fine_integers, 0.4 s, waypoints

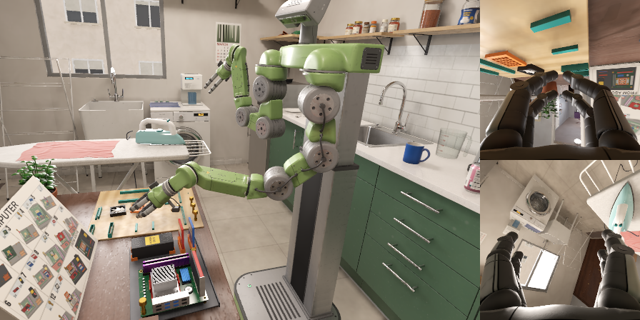R 222 -632 1237, 24 -75 -62, 74 56 -39, 126, tips 18 -74 147, 18 74 147, -18 74 147, -18 -74 147. L 650 -8 833, 73 -28 -62, 36 93 0, 6, tips 18 11 147, 18 -11 147, -18 -11 147, -18 11 147. Base. Camera 578 986 1381, -28 -90 -34, -96 29 4
22205,-63229,123684,8793,22511,-9080,12610,1842,-7394,14663,1842,7407,14698,-1842,7376,14669,-1842,-7372,14670,65041,-850,83319,4055,22084,-2033,610,1843,1120,14651,1842,-1090,14662,-1842,-1104,14657,-1842,1118,14672,0,0,0

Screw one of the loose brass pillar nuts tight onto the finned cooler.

22211,-63150,123721,8797,22499,-9067,12610,1842,-7381,14669,1842,7404,14701,-1843,7362,14675,-1842,-7362,14675,56170,1415,84658,-707,25335,-1888,1720,1843,1672,14651,1842,-1655,14662,-1842,-1602,14658,-1842,1682,14672,16,7,3
